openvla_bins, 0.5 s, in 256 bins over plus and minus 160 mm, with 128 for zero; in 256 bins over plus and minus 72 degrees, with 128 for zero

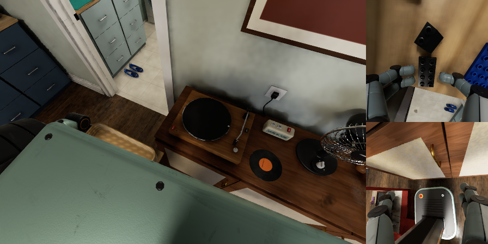R 207 445 787, -14 -12 98, 86 49 18, 126, tips 0 -75 146, 12 74 147, -12 74 147. L -440 111 848, 2 47 88, -98 -17 11, 42, tips 0 30 129, 12 -29 130, -12 -29 130. Base. Camera 1645, 0 -47 -88

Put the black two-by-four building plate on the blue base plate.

128 128 128 128 128 128 255 128 128 128 128 128 128 128 128 128 128 128 128 128 128 128 8 128 117 128 128 143 128 128 143 128 128 128 128
